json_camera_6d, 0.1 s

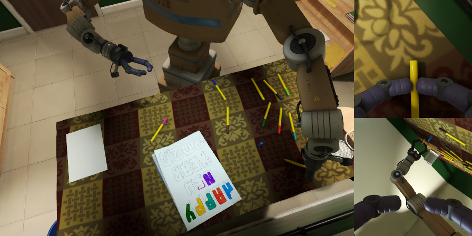R -97 -158 668, 86 49 -11, 35 -43 83, 24, tips 0 -21 130, 0 20 131. L 467 177 683, 37 53 76, -39 83 -40, 3, tips 0 11 130, 0 -8 131. Camera 734, -6 -45 -89
{"right": {"position": [-0.097, -0.158, 0.668], "rotation": [-0.362, 0.758, 0.543, 0.353, -0.428, 0.832], "gripper": 0.024, "thumb": [0.000, -0.021, 0.130], "index": [0.000, 0.020, 0.131]}, "left": {"position": [0.467, 0.177, 0.683], "rotation": [0.846, 0.152, -0.512, -0.389, 0.832, -0.396], "gripper": 0.003, "thumb": [0.000, 0.011, 0.130], "index": [0.000, -0.008, 0.131]}}

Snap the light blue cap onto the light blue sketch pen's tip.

{"right": {"position": [-0.097, -0.158, 0.668], "rotation": [-0.361, 0.758, 0.544, 0.354, -0.428, 0.832], "gripper": 0.025, "thumb": [0.000, -0.021, 0.130], "index": [0.000, 0.020, 0.131]}, "left": {"position": [0.466, 0.168, 0.668], "rotation": [0.846, 0.151, -0.512, -0.388, 0.833, -0.394], "gripper": 0.000, "thumb": [0.000, 0.009, 0.128], "index": [0.000, -0.004, 0.128]}}
